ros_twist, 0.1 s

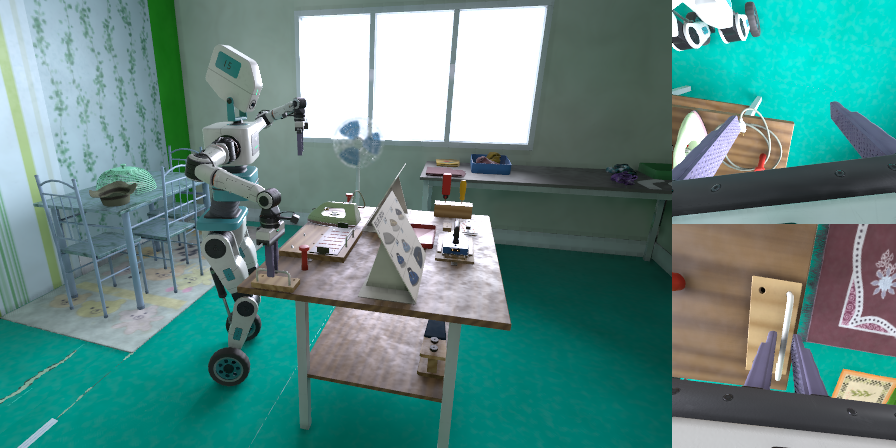R 291 -689 63, -1 0 -100, -29 -96 0, 21. L 334 361 310, 0 0 -100, 0 100 0, 128. Base. Camera 479 -2008 679, 2 95 -32, 100 -2 0

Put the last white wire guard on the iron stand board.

right_twist: {linear: {x: 0.000, y: 0.000, z: 0.000}, angular: {x: 0.00, y: 0.00, z: 0.00}}
right_gripper: {position: 0.000}
left_twist: {linear: {x: 0.000, y: 0.000, z: 0.000}, angular: {x: 0.00, y: 0.00, z: 0.00}}
left_gripper: {position: 0.128}
cmd_vel: {linear: {x: 0.000, y: 0.000}, angular: {z: 0.00}}
